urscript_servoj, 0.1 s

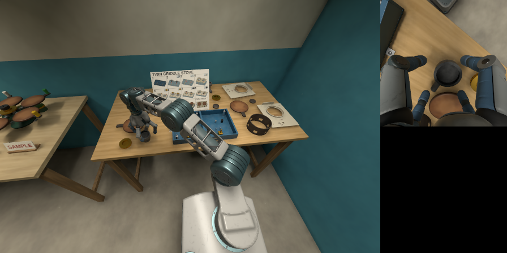R joints -5 -50 55 49 -1 76 -32, 528 439 78, 0 0 -100, 6 100 0, 103, tips 0 -61 158, 61 0 158, 0 61 158, -61 0 158. Torso joints 594. Base. Head 0 49. Camera 18 163 713, 65 -1 -76, -1 -100 0
servoj([-0.0851, -0.8640, 0.9620, 0.8598, -0.0141, 1.3223, -0.5506])
rq_move(91)
set_thumb([0.000, -0.061, 0.158])
set_index([0.061, 0.000, 0.158])
set_middle([0.000, 0.061, 0.158])
set_ring([-0.061, 0.000, 0.158])
set_torso([0.594])
set_base([0.000, 0.000, 0.0000])
set_head([-0.0079, 0.8598])

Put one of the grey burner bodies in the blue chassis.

servoj([-0.1013, -0.8579, 0.9766, 0.8551, -0.0247, 1.3100, -0.5218])
set_index([0.062, 0.000, 0.158])
